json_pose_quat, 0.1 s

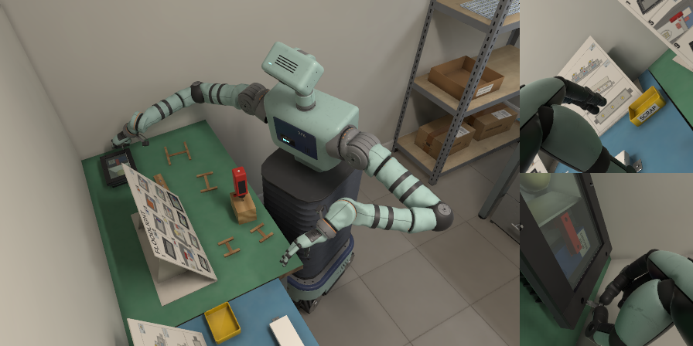R 456 -694 59, -17 -47 -87, 90 -44 6, 0, tips 15 29 90, 16 46 92, 6 37 57. L 463 266 149, 43 -12 -89, -86 23 -45, 81, tips 13 10 103, 18 -89 104, 3 -89 105. Base. Camera 985 637 1165, -51 -48 -71, -66 75 -4
{"right": {"position": [0.456, -0.694, 0.059], "rotation": [0.160, 0.824, 0.505, -0.200], "gripper": 0.000, "thumb": [0.015, 0.029, 0.090], "index": [0.016, 0.046, 0.092], "middle": [0.006, 0.037, 0.057]}, "left": {"position": [0.463, 0.266, 0.149], "rotation": [0.137, -0.592, 0.772, -0.186], "gripper": 0.081, "thumb": [0.013, 0.010, 0.103], "index": [0.018, -0.089, 0.104], "middle": [0.003, -0.089, 0.105]}, "base": [0.000, 0.000, 0.000]}

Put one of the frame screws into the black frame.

{"right": {"position": [0.456, -0.693, 0.057], "rotation": [0.153, 0.825, 0.507, -0.198], "gripper": 0.001, "thumb": [0.015, 0.032, 0.089], "index": [0.016, 0.044, 0.091], "middle": [0.005, 0.037, 0.057]}, "base": [0.000, 0.000, 0.001]}
